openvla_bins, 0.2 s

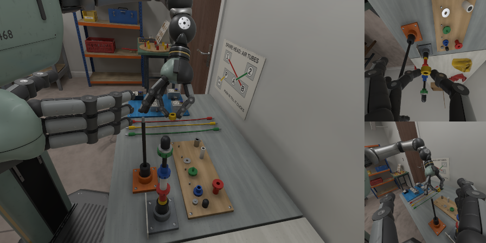R -151 -43 272, 38 -43 82, 90 39 -21, 126, tips 0 -75 145, 23 74 147, 0 74 147, -23 74 147. L -28 -26 501, -12 99 2, 99 12 -2, 17, tips 0 19 145, 23 -82 143, 0 -15 147, -23 -82 143. Base. Camera 503, 9 -82 -56

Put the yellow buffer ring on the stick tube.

128 128 128 128 128 128 255 128 128 128 128 128 128 128 128 128 128 128 128 103 116 106 129 121 122 4 128 132 130 128 130 129 128 122 132 128 130 129 128 128 128
